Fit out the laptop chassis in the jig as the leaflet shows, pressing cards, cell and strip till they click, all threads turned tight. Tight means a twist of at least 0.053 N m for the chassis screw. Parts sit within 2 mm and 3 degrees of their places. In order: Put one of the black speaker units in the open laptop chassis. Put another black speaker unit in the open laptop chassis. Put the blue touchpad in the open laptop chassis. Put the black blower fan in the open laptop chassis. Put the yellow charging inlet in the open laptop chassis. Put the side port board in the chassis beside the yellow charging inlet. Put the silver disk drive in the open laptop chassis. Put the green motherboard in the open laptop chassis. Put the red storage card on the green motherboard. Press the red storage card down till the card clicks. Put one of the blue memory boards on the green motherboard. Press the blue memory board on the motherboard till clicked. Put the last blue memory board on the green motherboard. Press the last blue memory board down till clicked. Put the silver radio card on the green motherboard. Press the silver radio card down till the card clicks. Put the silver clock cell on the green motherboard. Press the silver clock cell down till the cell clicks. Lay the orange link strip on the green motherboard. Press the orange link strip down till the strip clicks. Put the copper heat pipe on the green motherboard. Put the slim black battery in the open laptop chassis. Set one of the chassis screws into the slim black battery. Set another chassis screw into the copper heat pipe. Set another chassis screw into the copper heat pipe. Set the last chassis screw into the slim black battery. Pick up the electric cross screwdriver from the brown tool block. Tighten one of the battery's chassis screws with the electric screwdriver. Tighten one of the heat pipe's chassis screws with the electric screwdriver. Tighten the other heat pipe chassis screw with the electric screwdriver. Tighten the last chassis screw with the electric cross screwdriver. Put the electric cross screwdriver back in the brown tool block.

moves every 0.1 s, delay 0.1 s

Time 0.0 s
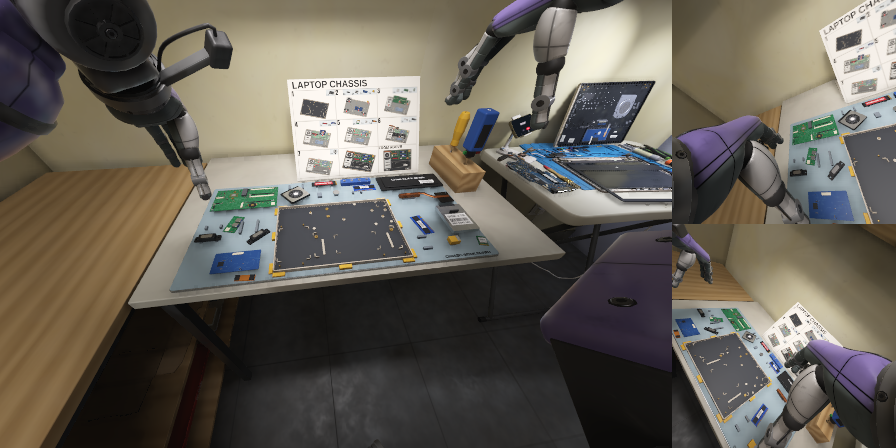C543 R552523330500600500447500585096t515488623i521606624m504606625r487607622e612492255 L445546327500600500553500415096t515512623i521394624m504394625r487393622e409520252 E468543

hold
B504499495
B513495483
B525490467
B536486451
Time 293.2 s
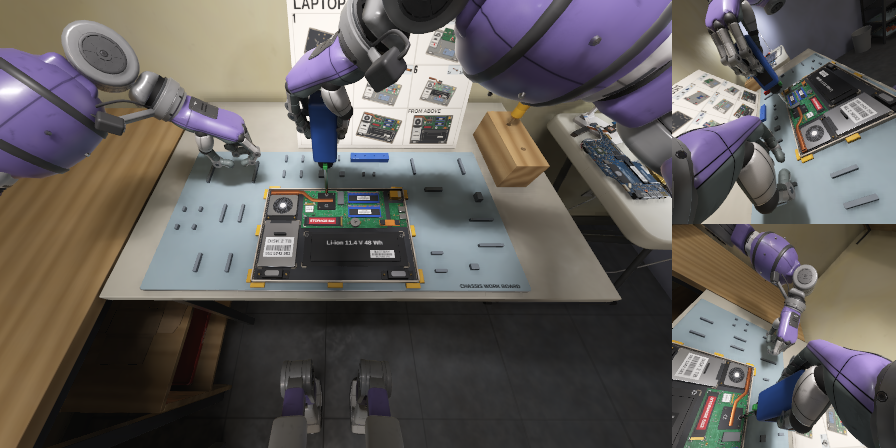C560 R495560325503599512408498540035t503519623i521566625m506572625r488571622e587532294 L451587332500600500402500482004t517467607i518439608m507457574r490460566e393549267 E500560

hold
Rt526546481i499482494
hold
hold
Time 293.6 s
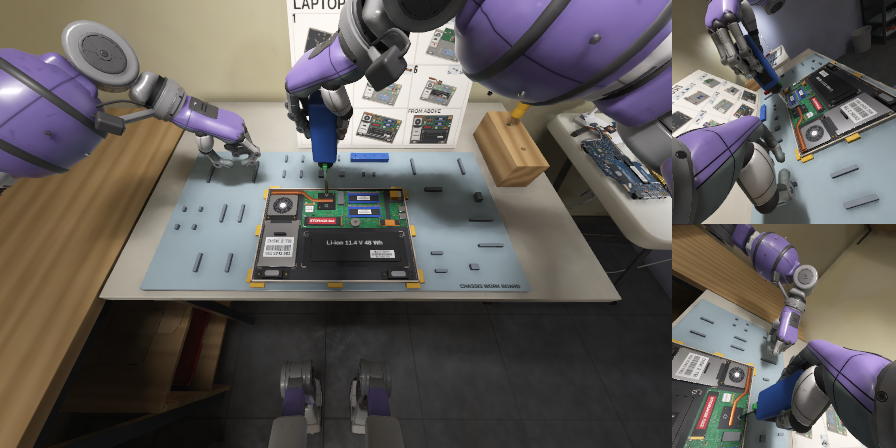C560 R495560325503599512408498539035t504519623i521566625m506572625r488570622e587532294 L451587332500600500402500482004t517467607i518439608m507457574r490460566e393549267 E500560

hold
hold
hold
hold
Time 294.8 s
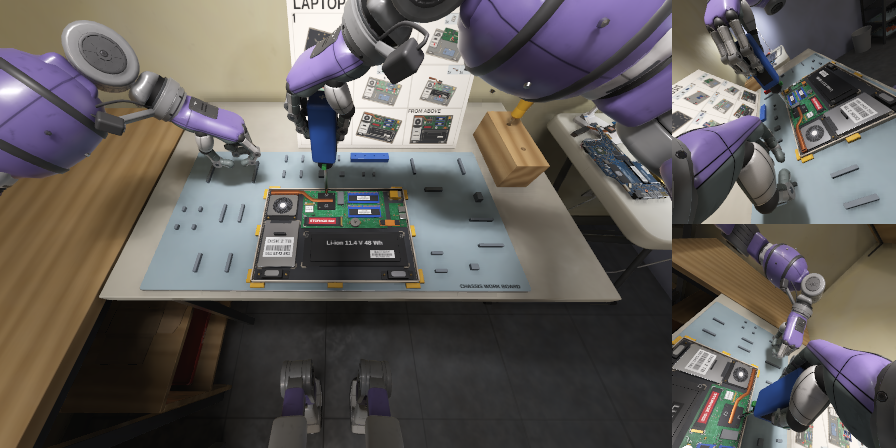C560 R496560325502599512404499528037t511519624i521569625m504572625r487569622e587533294 L451587332500600500402500482004t517467607i518439608m507457574r490460566e393549267 E500560

R501497500500495500500t510517497i499494499
R501497500500496500500t508515498m500495499
R500496500501496500500t507514498i500494499r501498499
R500496500501496500500t506513498
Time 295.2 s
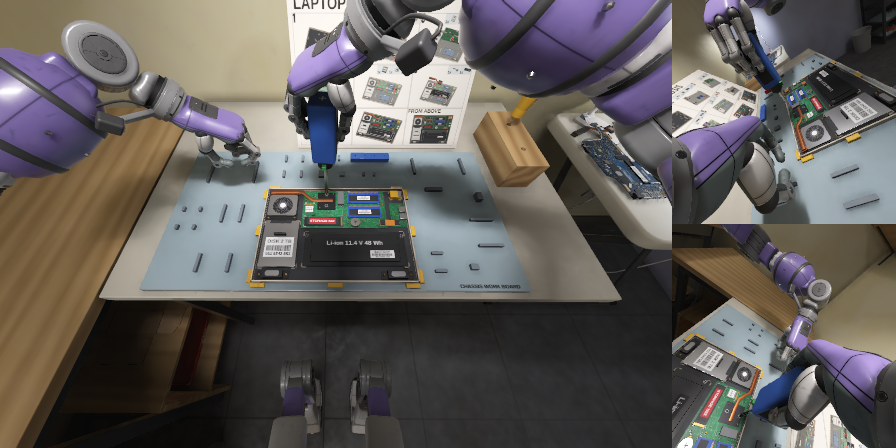C560 R496560325502599512402500519038t515519625i520571626m504573626r487568621e586533294 L451587332500600500402500482004t517467607i518439608m507457574r490460566e393549267 E500560

R500496500500495500500t504512498r501499500
R500496500500494500500
R500496500500494500500
R501498499500494500500t499511498m500497499
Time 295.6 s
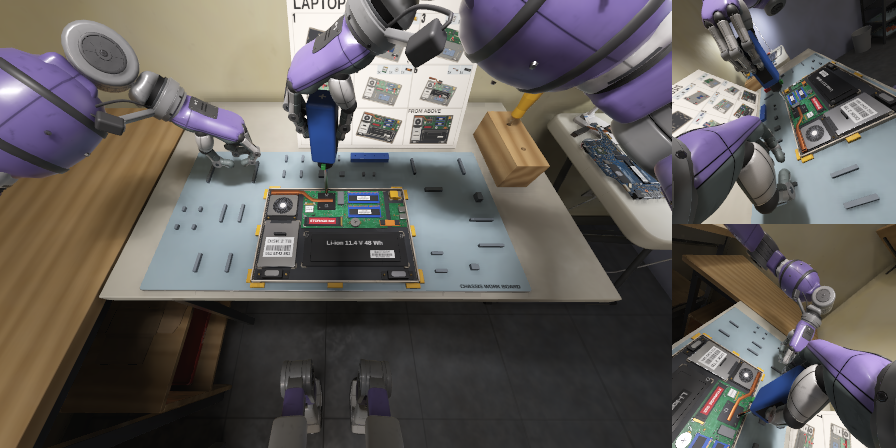C560 R496559325501599512401499510038t519519625i521571626m503571626r488568621e586533294 L451587332500600500402500482004t517467607i518439608m507457574r490460566e393549267 E500560

R501499499500494500500t498511498
R501498500500495500500t497511498
R500497500500496500500
R500496500500497500500
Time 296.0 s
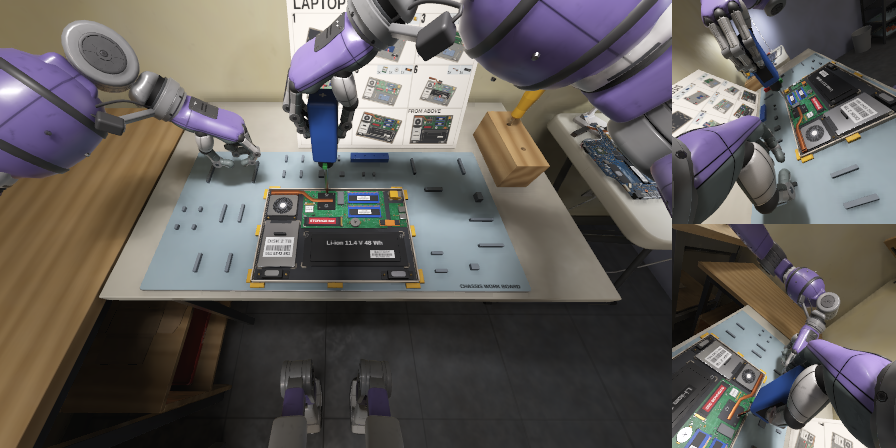C560 R496558325500599512400499502038t518519625i521571626m503572626r488568621e585533294 L451587332500600500402500482004t517467607i518439608m507457574r490460566e393549267 E500560

hold
R500498500
Rt498511498i499494498
hold
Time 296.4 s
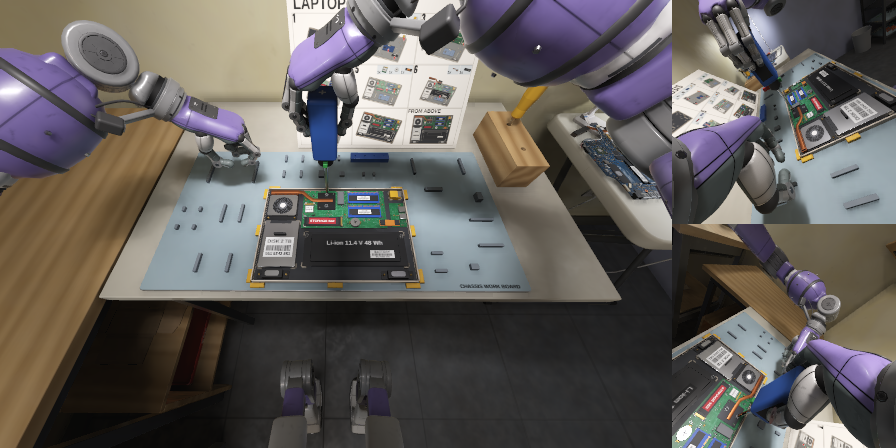C560 R496558325499599512400499500038t518519625i521571626m503572626r488568622e585533294 L451587332500600500402500482004t517467607i518439608m507457574r490460566e393549267 E500560

R500498499t497515497i500492498m501495499
R500496497500503500500t499528492i500485496m501492497r500497499
R500493495500507500500t502541485i500477493m501487496r500495499e504492499
R499493492500514500500t503544483i499475492m500486495r500494498e506490498
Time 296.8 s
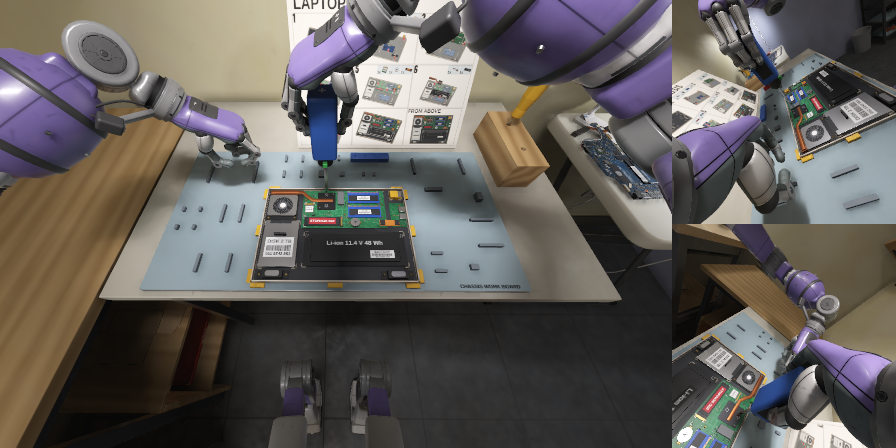C560 R496557324500599512400499504037t516520625i521571625m504572626r488569622e585533294 L451587332500600500402500482004t517467607i518439608m507457574r490460566e393549267 E500560

R498495489501520500500m500485495e505490498
R498498487501523500500e504492498
R498500488500522500500r501495499e503492499
R499503491500515500500t502543482
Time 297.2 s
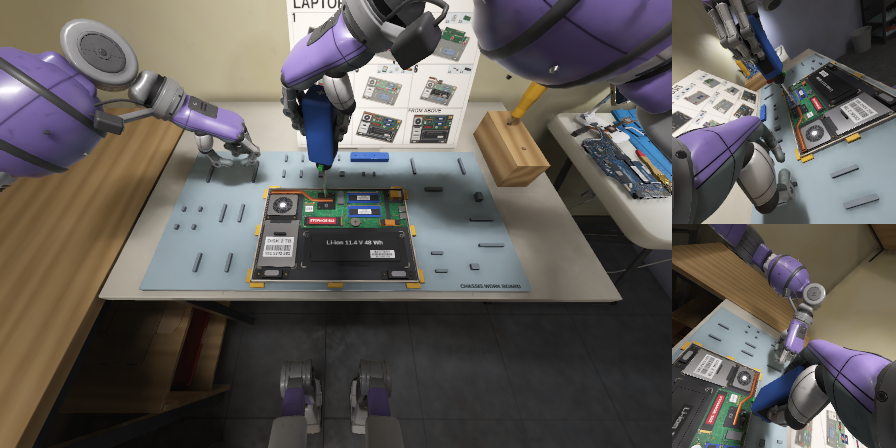C560 R496555319503599513405499531036t517520625i519571625m503571626r487568621e587529294 L451587332500600500402500482004t517467607i518439608m507457574r490460566e393549267 E500560

R499505493500508500500
R499503496500503500500
R500501499t501542483r501494499
R500500500500500500500
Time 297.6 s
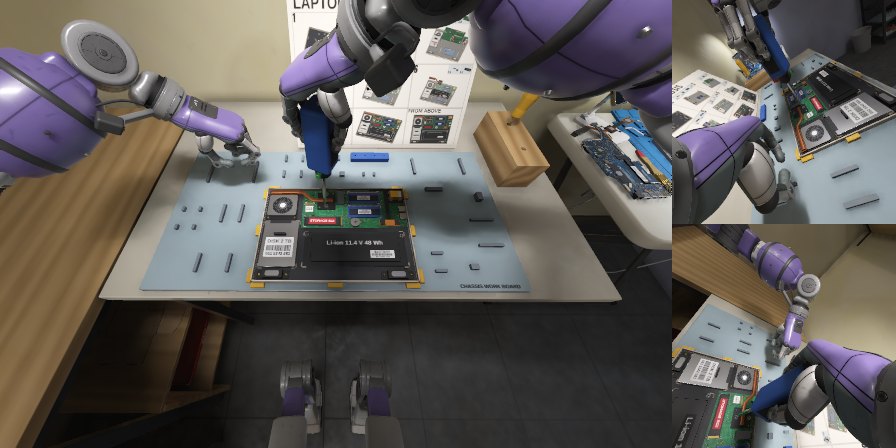C560 R496557317505599512409499542035t517521624i519571625m503572626r487568621e587528293 L451587332500600500402500482004t517467607i518439608m507457574r490460566e393549267 E500560

hold
hold
Rt500543482i501474491r501493498
hold
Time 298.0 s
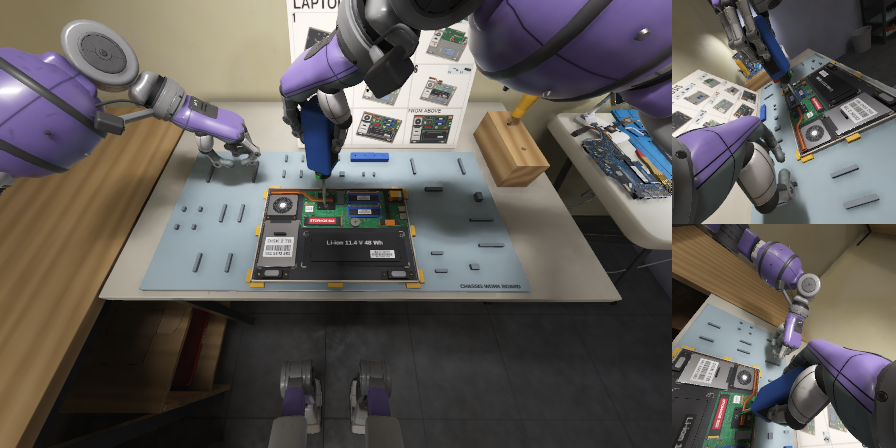C560 R496557317505599512409499542035t517521625i519571625m503571626r487568622e588528293 L451587332500600500402500482004t517467607i518439608m507457574r490460566e393549267 E500560

R501500500
R503501500
hold
hold
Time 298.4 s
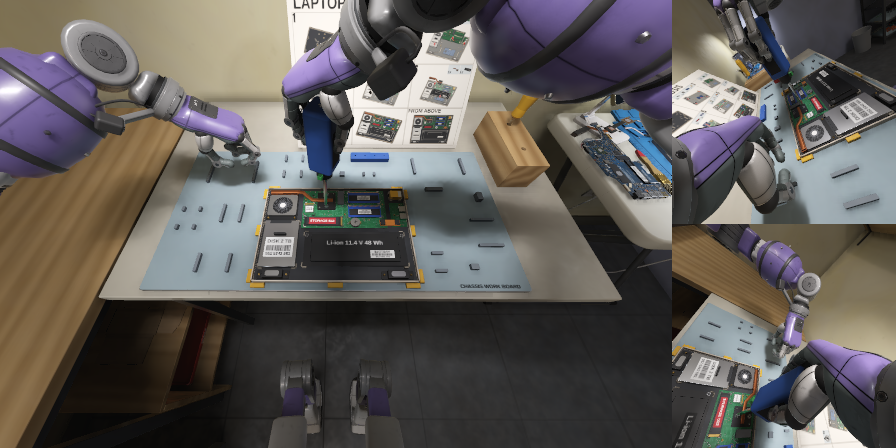C560 R496558317505599512409499542036t516521625i522571625m503572626r487568622e588529293 L451587332500600500402500482004t517467607i518439608m507457574r490460566e393549267 E500560

R500500500t499543482m501485494
R500501500
R500501500
hold
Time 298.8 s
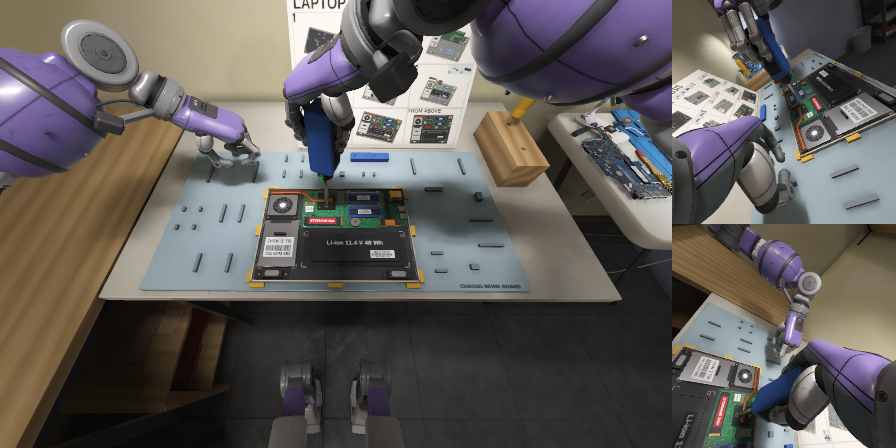C560 R496558317505599512409499542036t515520624i522570625m504572626r487568622e588529293 L451587332500600500402500482004t517467607i518439608m507457574r490460566e393549267 E500560

R500500500
hold
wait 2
R500497500t502543483m501485495r501493498
R499496500
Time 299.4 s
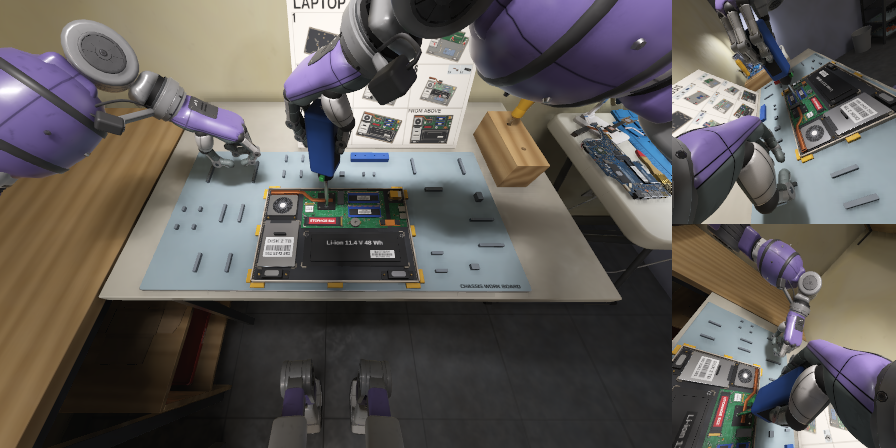C560 R496559317505599512409499542036t514520624i522570625m504572626r487568622e588529293 L451587332500600500402500482004t517467607i518439608m507457574r490460566e393549267 E500560

hold
R499498500
hold
hold
R500500500
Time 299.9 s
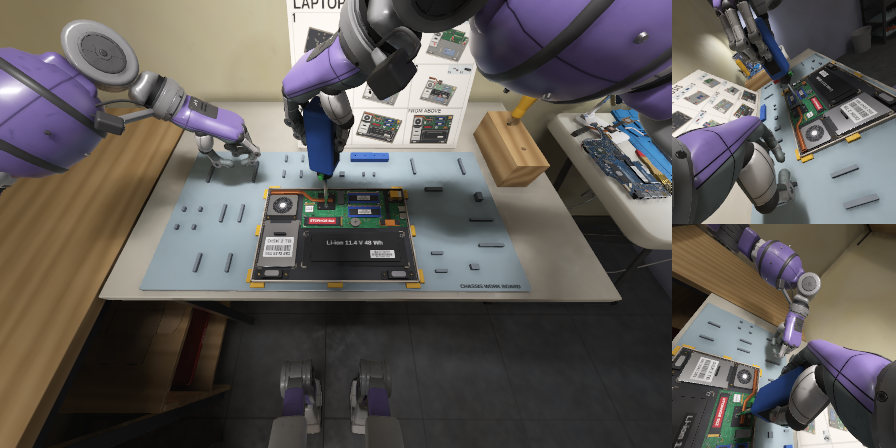C560 R496558318505599512409499542036t514520624i522570625m505572626r488568622e588529293 L451587332500600500402500482004t517467607i518439608m507457574r490460566e393549267 E500560

R500501500t503543483
R500501500
R500501500
hold
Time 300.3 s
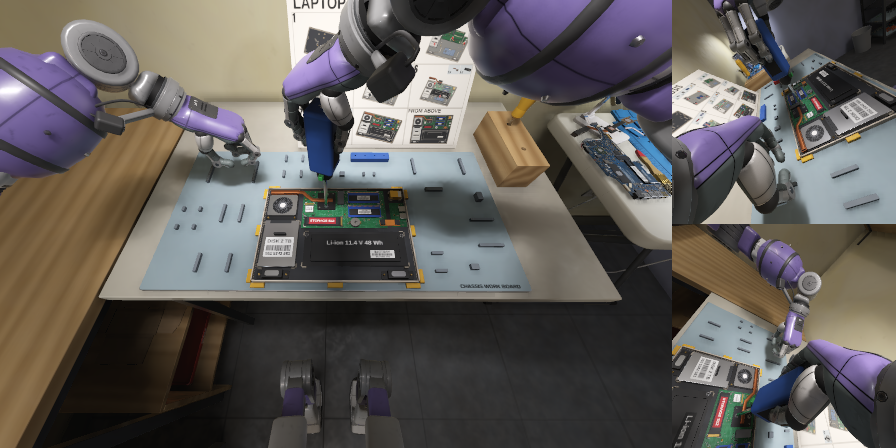C560 R496558318505599512409499542036t514520625i522570625m505572626r488568622e588529293 L451587332500600500402500482004t517467607i518439608m507457574r490460566e393549267 E500560

hold
hold
R500497500
R500496500
hold
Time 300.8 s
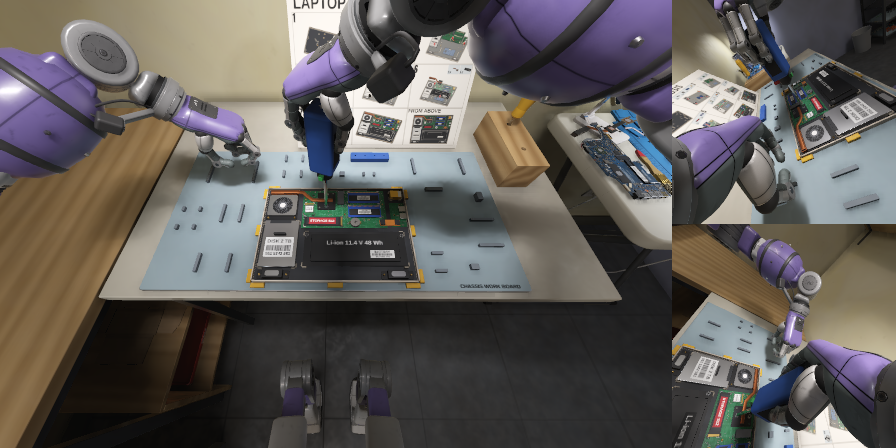C560 R496558318505599512409499542036t515520625i522570625m505572626r488568622e588529293 L451587332500600500402500482004t517467607i518439608m507457574r490460566e393549267 E500560

R500498501t504543482i498475491r501493498
hold
hold
R500500500
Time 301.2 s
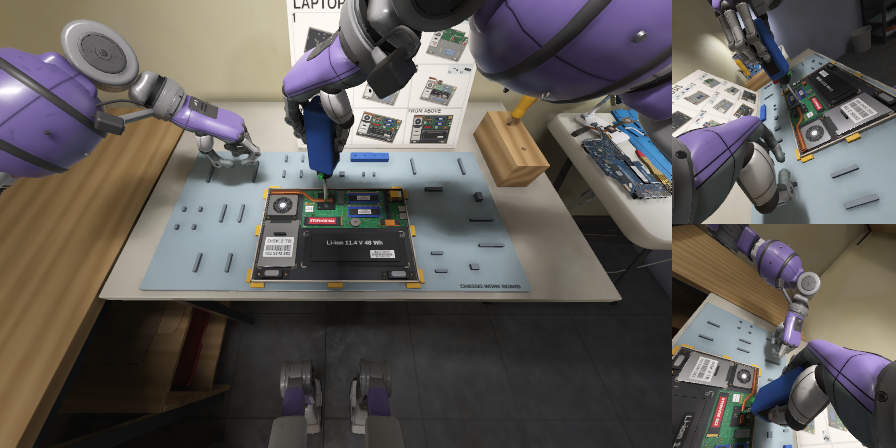C560 R496558318505599512409499542036t516520624i521570625m505571626r488568622e588529293 L451587332500600500402500482004t517467607i518439608m507457574r490460566e393549267 E500560

R500501500
hold
R500501499
hold
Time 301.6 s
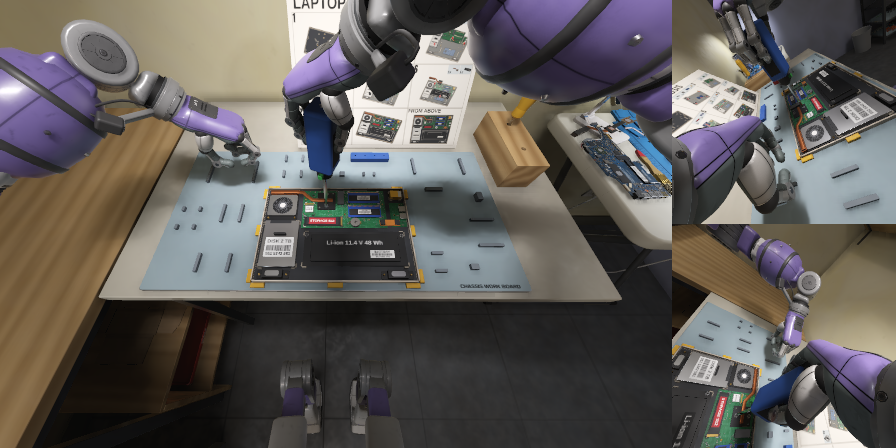C560 R496558318505599512409499542036t516520624i521570625m505571626r488568622e588529293 L451587332500600500402500482004t517467607i518439608m507457574r490460566e393549267 E500560

hold
hold
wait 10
R500497500
R500496500
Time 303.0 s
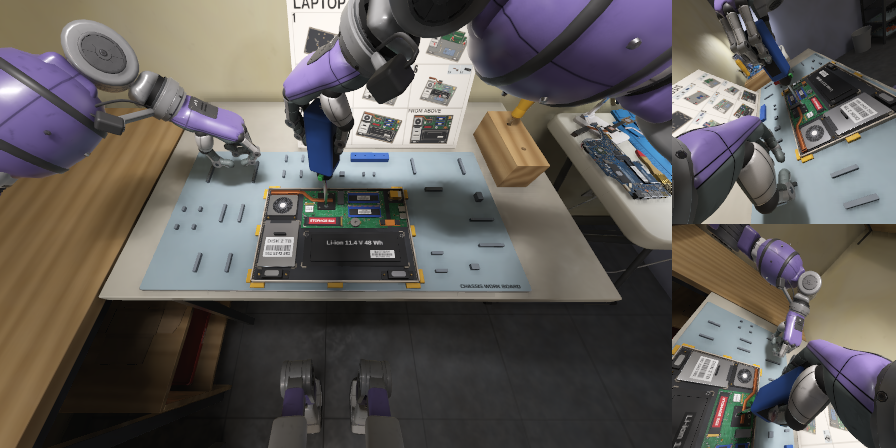C560 R496559318505599512409499542036t516520624i521570625m505571626r488568622e588529293 L451587332500600500402500482004t517467607i518439608m507457574r490460566e393549267 E500560

R500496500
hold
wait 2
R501500499
R501501499
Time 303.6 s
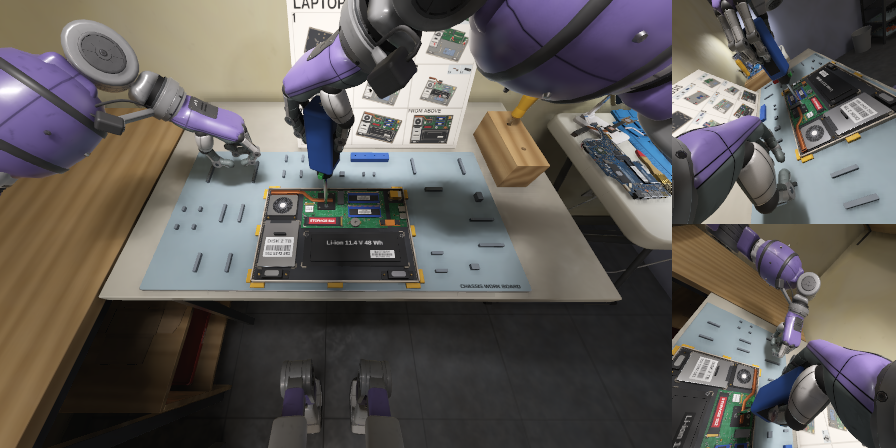C560 R496558318505599512409499542036t516520624i521570625m505571626r488568622e588529293 L451587332500600500402500482004t517467607i518439608m507457574r490460566e393549267 E500560

R500501500
R500501500
Rt502543483i499475492
hold
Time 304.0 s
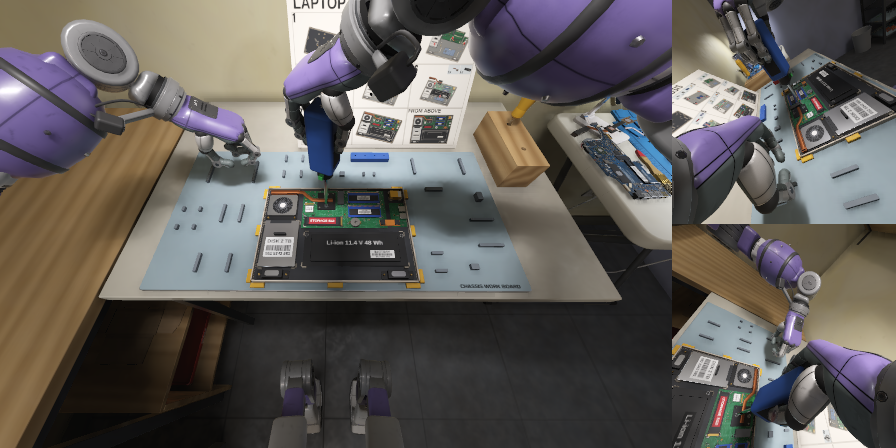C560 R496558318505599512409499542036t516520624i521570625m505571626r488568622e588529293 L451587332500600500402500482004t517467607i518439608m507457574r490460566e393549267 E500560

hold
R500501500
R500502500
R500503500
R500505500
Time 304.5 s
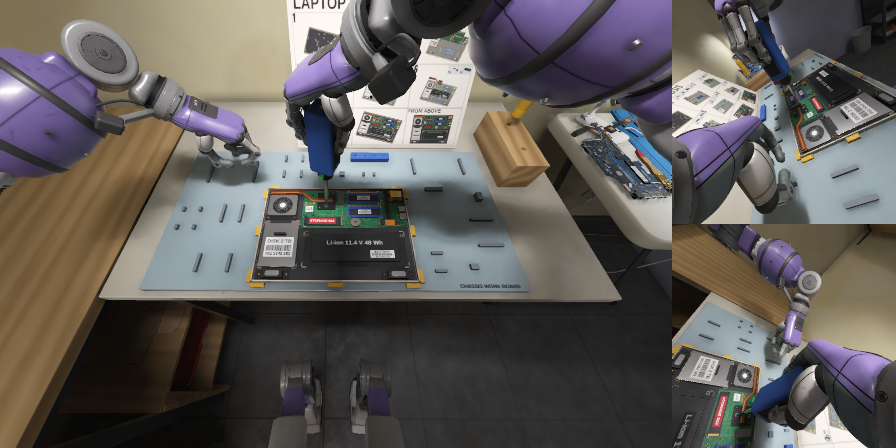C560 R496559318505599512409499542036t516520625i520570625m504571626r488568622e588530293 L451587332500600500402500482004t517467607i518439608m507457574r490460566e393549267 E500560

R500507500
R500508500
hold
hold
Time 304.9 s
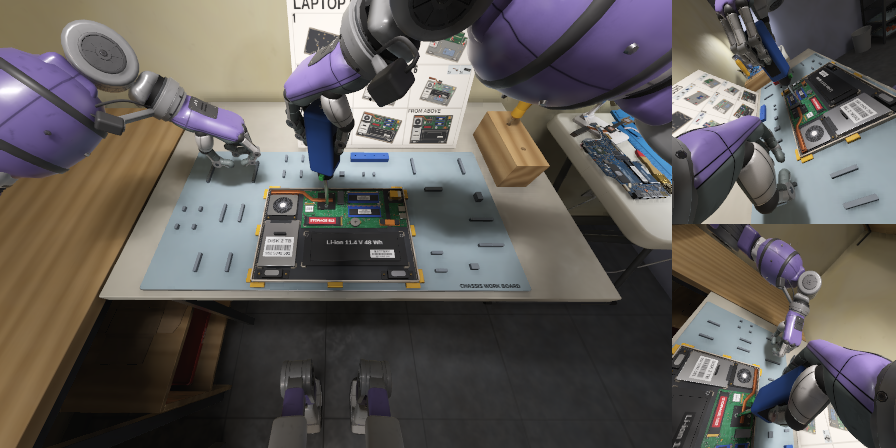C560 R496559318504599513409499542036t515520624i520570625m504571626r488568622e588530293 L451587332500600500402500482004t517467607i518439608m507457574r490460566e393549267 E500560

hold
hold
hold
hold
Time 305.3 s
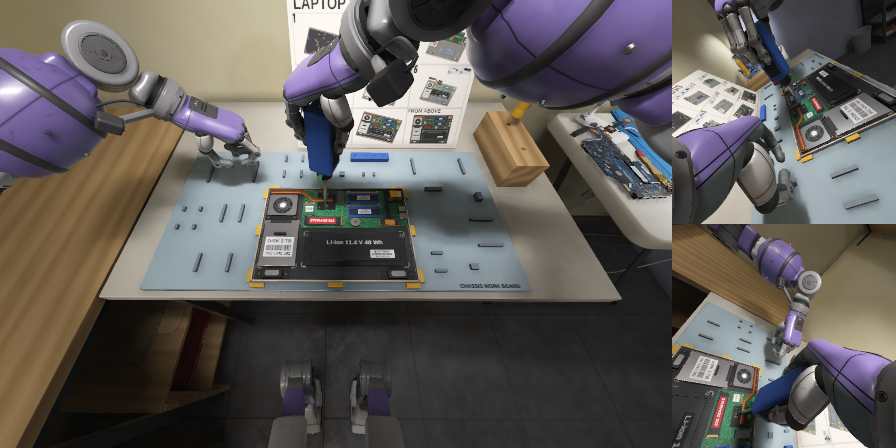C560 R496559318504599513409499542036t515520624i520570625m504571626r488568622e588530293 L451587332500600500402500482004t517467607i518439608m507457574r490460566e393549267 E500560

hold
hold
hold
hold
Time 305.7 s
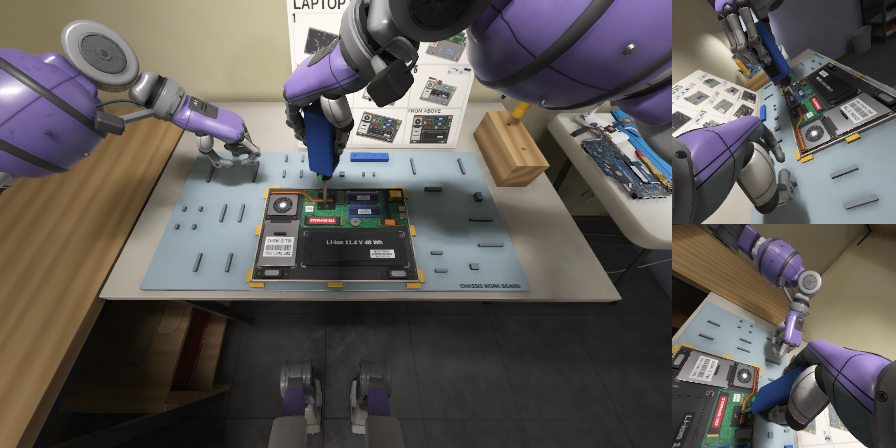C560 R496559318504599513409499542036t515520624i520570625m504571626r488568622e588530293 L451587332500600500402500482004t517467607i518439608m507457574r490460566e393549267 E500560

hold
hold
Rt501543483
hold
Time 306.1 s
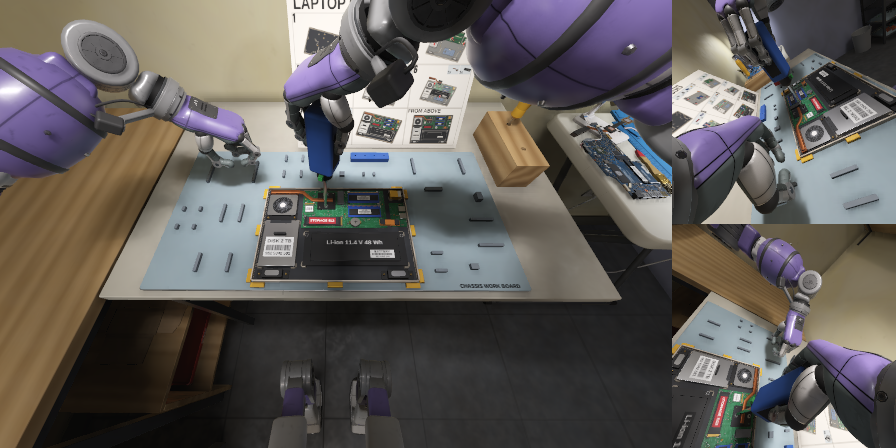C560 R496559318504599513409499542036t515520624i520570625m504571626r488568622e588530293 L451587332500600500402500482004t517467607i518439608m507457574r490460566e393549267 E500560

hold
hold
hold
hold
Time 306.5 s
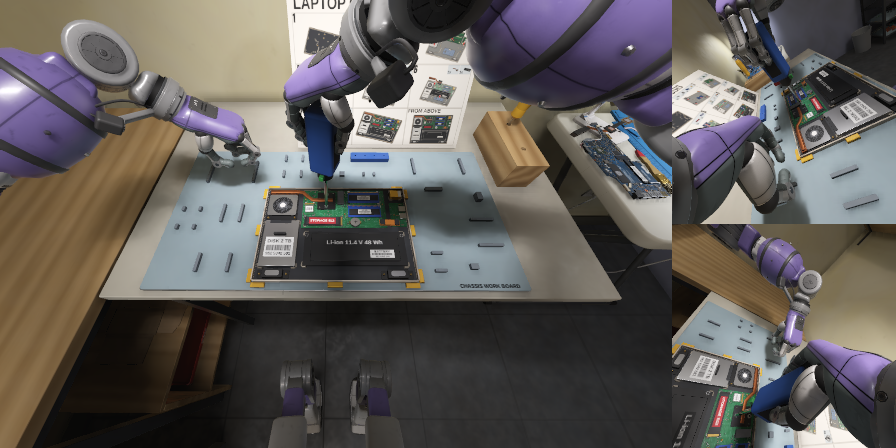C560 R496559318504599513409499542036t514520624i520570625m504571626r488569622e588530293 L451587332500600500402500482004t517467607i518439608m507457574r490460566e393549267 E500560

hold
hold
hold
Rt504543483i500476492m501485494
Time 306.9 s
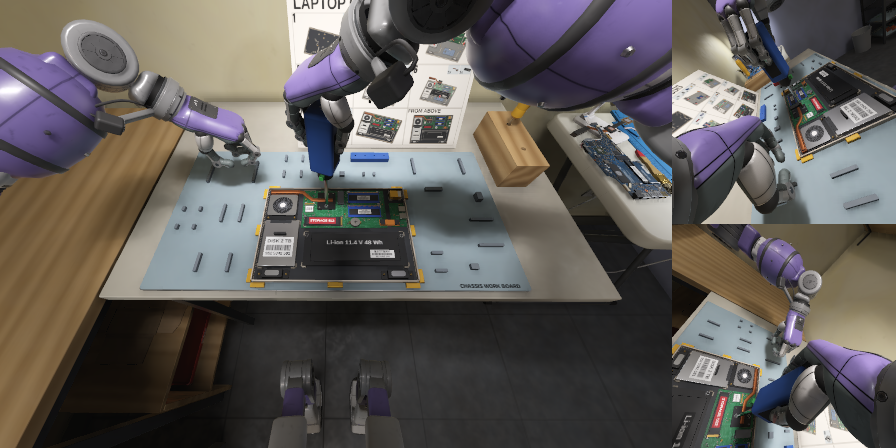C560 R496559318504599513409498541036t513520624i520570625m504572626r488569622e588530293 L451587332500600500402500482004t517467607i518439608m507457574r490460566e393549267 E500560

hold
hold
hold
hold
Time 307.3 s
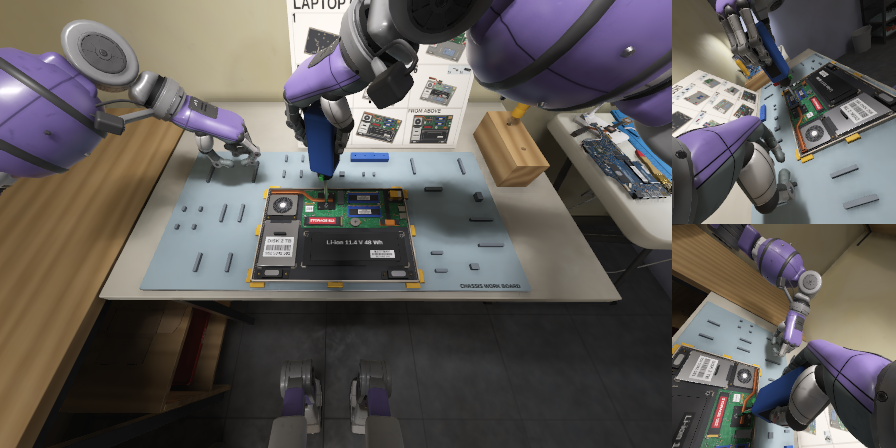C560 R496559318504599513409498541036t513520624i520570625m505571625r488569622e588530293 L451587332500600500402500482004t517467607i518439608m507457574r490460566e393549267 E500560

hold
hold
Rt505544483r501494498
hold
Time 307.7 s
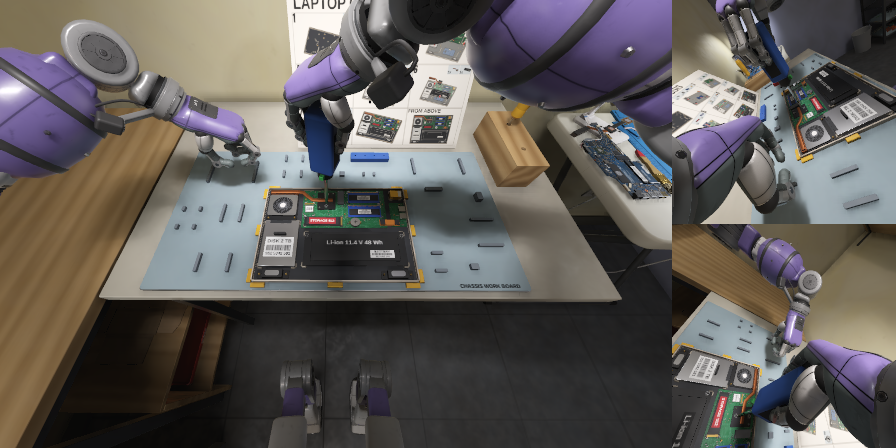C560 R496559318504599513409498541036t513520624i520570625m505571625r488569622e588530293 L451587332500600500402500482004t517467607i518439608m507457574r490460566e393549267 E500560

hold
hold
hold
hold
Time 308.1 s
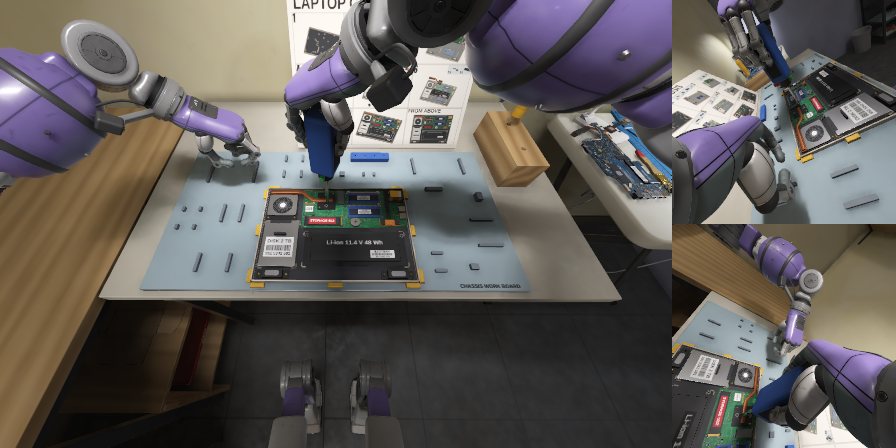C560 R496560318504599513409499541036t514520624i520570625m505571625r488569621e588530293 L451587332500600500402500482004t517467607i518439608m507457574r490460566e393549267 E500560

hold
hold
Rt505544482r501495499
hold
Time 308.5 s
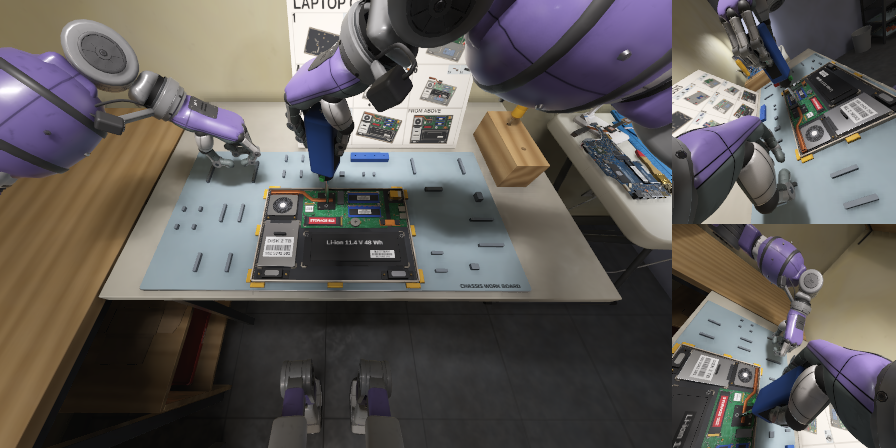C560 R496560318504599513409499541036t514520624i520570625m505571625r488568621e588530293 L451587332500600500402500482004t517467607i518439608m507457574r490460566e393549267 E500560

hold
hold
hold
hold
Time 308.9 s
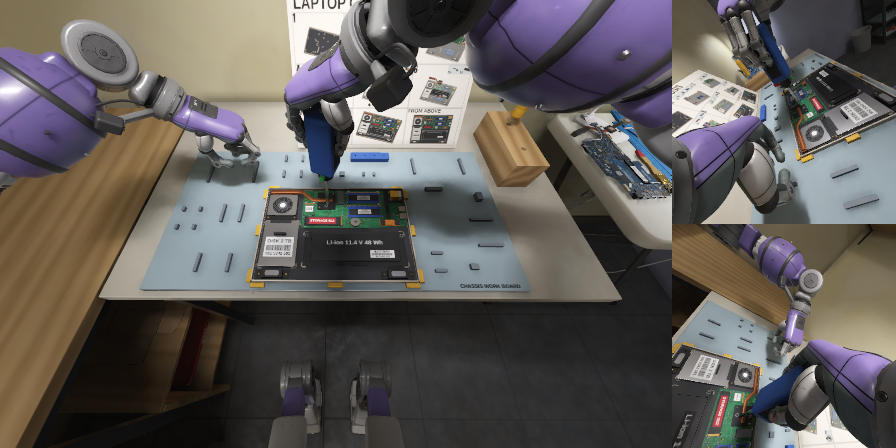C560 R496560318504599513409499541036t515520624i520570625m505571625r488569621e588530293 L451587332500600500402500482004t517467607i518439608m507457574r490460566e393549267 E500560

hold
hold
hold
hold
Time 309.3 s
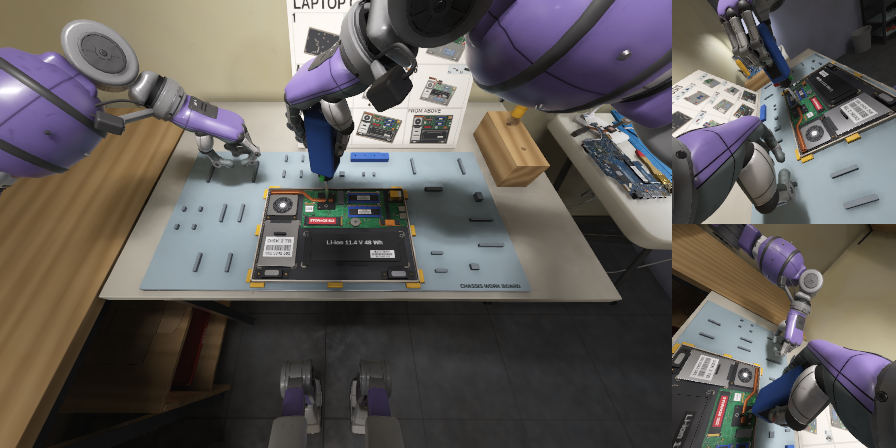C560 R496560318504599513409499541036t515520624i520570625m505571625r488569621e588530293 L451587332500600500402500482004t517467607i518439608m507457574r490460566e393549267 E500560

hold
hold
hold
hold
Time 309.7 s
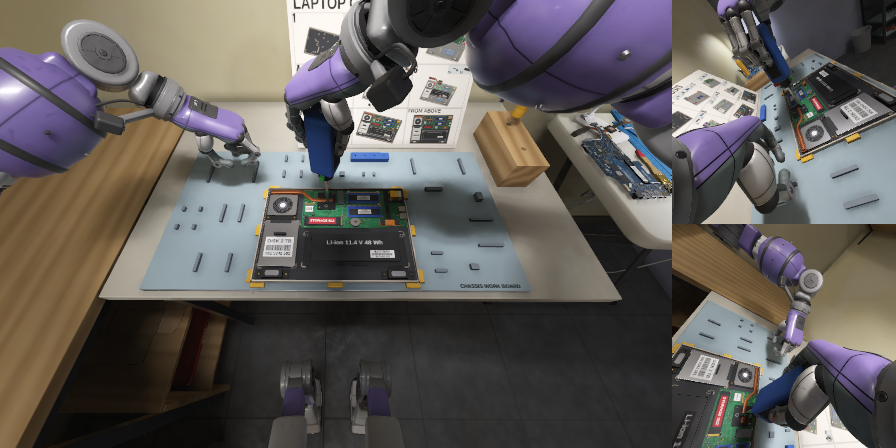C560 R496560318504599513409499541036t515520624i520570625m505571625r488569621e588530293 L451587332500600500402500482004t517467607i518439608m507457574r490460566e393549267 E500560

hold
hold
hold
hold
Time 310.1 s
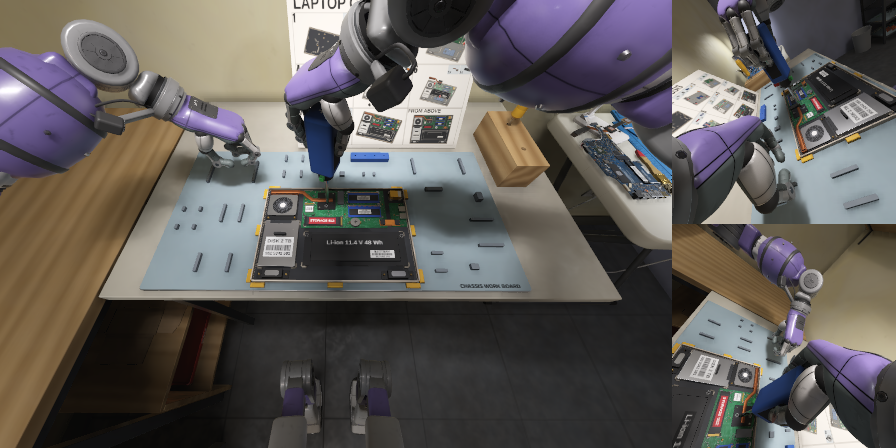C560 R496560318504599513409499541036t515520624i520570625m505571625r488568621e588530293 L451587332500600500402500482004t517467607i518439608m507457574r490460566e393549267 E500560

hold
hold
hold
hold
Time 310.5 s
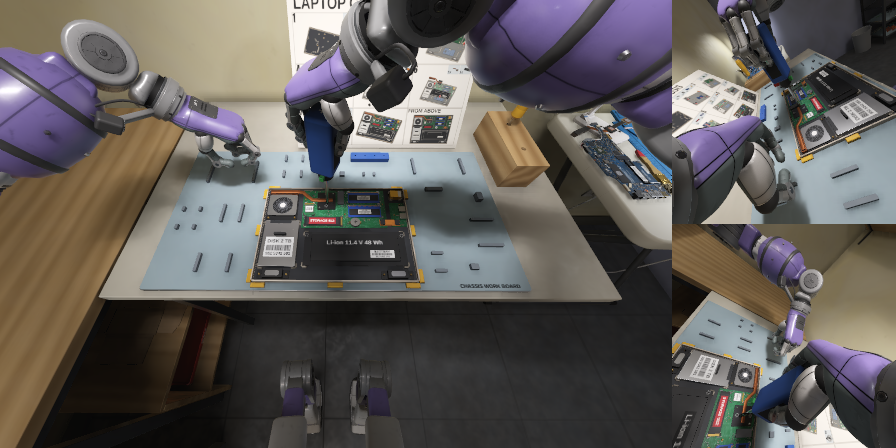C560 R496560318504599513409499541036t515520624i520570625m505571625r488568621e588530293 L451587332500600500402500482004t517467607i518439608m507457574r490460566e393549267 E500560

hold
hold
Rt504541485i500478493m500487496r501496500
R500501500t503533489i500482495m500489497r501498500
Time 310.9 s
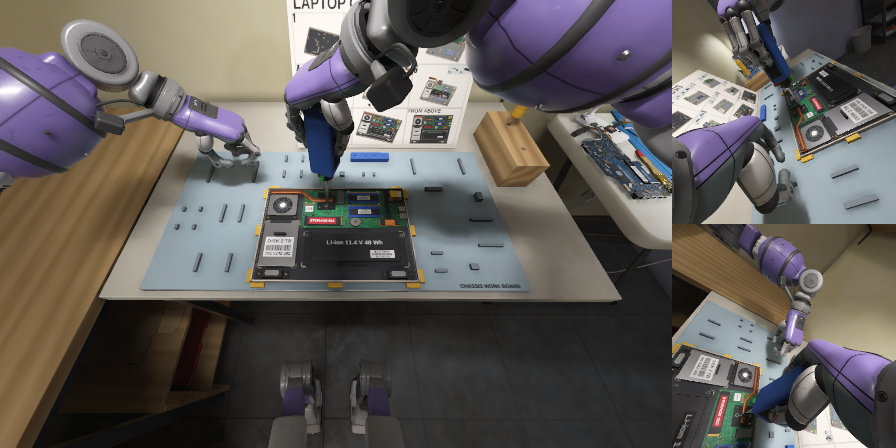C560 R496560318504599513409499541036t515520624i520570625m505571625r488568621e588530293 L451587332500600500402500482004t517467607i518439608m507457574r490460566e393549267 E500560

R500500500t502526493i500486497m500491498
R500500500t502522495i500489497m500492498
R501499499t501519496i500490498m500493498r500499500
R501498499t500517497i500491498m500494498
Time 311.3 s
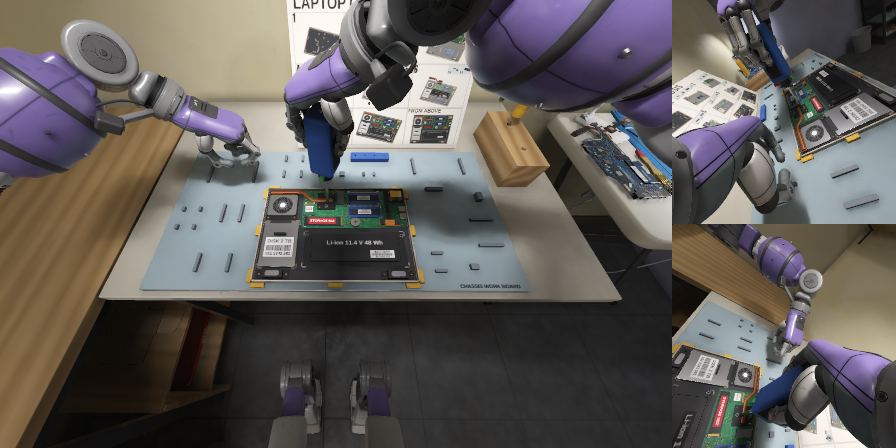C560 R496560318505599512409499542037t516520624i520571626m505572626r489569622e588530293 L451587332500600500402500482004t517467607i518439608m507457574r490460566e393549267 E500560

R500497500t500515497i500492498
R499496500t500514497
R499496500i500493499m500495499
R500497500t499513498
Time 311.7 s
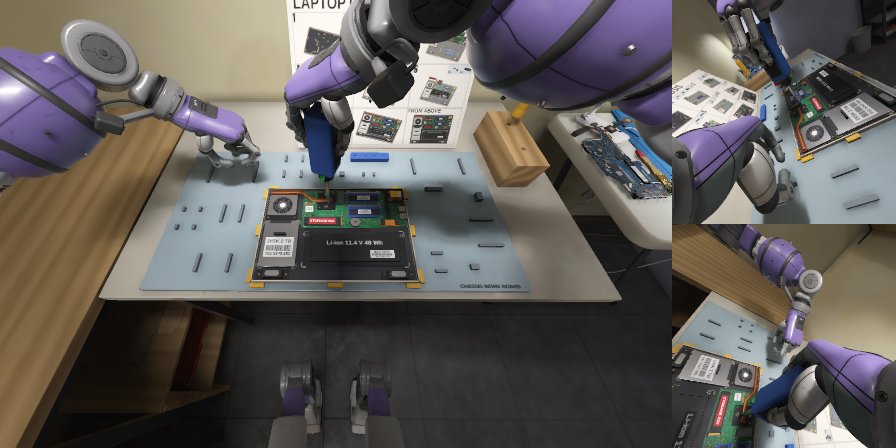C560 R496559318505599512409499542037t516519625i521571626m505572626r488569622e588530293 L451587332500600500402500482004t517467607i518439608m507457574r490460566e393549267 E500560

hold
R500498500t499512498
R500498500i499494498
R500498500r500499500
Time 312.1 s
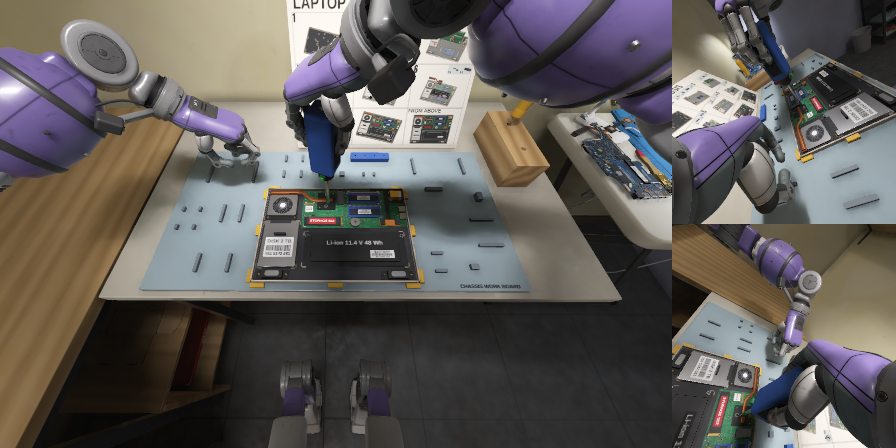C560 R496559318505599512409499542038t516518625i521571626m505572626r488569622e588530293 L451587332500600500402500482004t517467607i518439608m507457574r490460566e393549267 E500560

R500498500
R500498500t499512498i500494499
R500496500
R500495500
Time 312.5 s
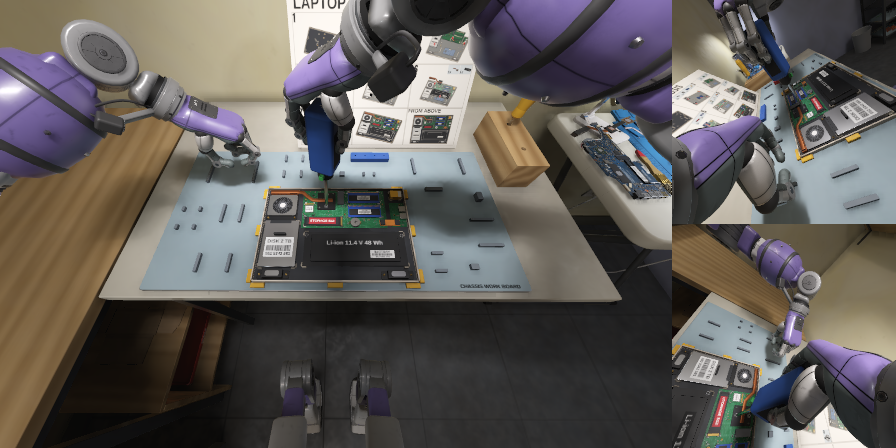C560 R496558318505599512409499542038t516518625i520571625m504572626r488569622e588529293 L451587332500600500402500482004t517467607i518439608m507457574r490460566e393549267 E500560

hold
hold
hold
R499501499
R498502499
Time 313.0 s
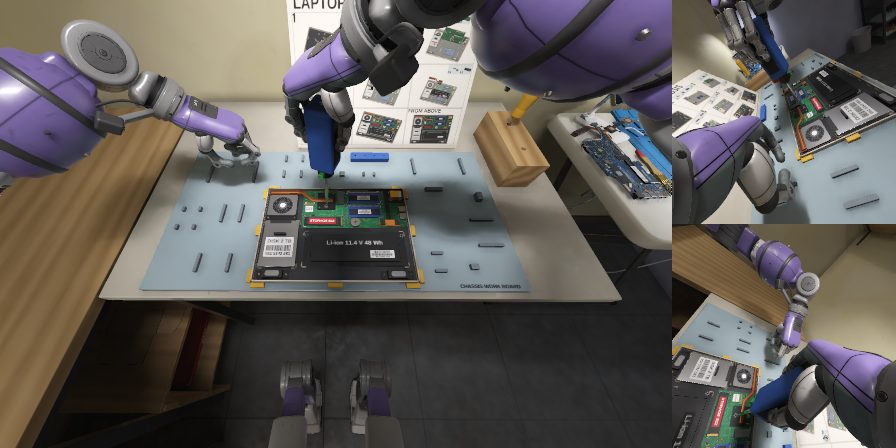C560 R496557318505599512409499542038t515519625i521571626m504572626r488569622e588529293 L451587332500600500402500482004t517467607i518439608m507457574r490460566e393549267 E500560

hold
R500500500
R500500500
R500501500
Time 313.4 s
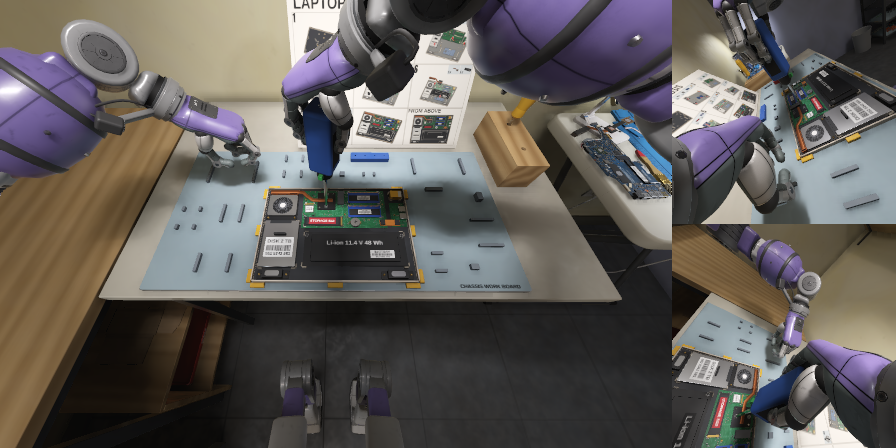C560 R496558318505599512409499542038t515518625i521571626m504572626r488569622e588529293 L451587332500600500402500482004t517467607i518439608m507457574r490460566e393549267 E500560

R500501500
R500501500
hold
hold
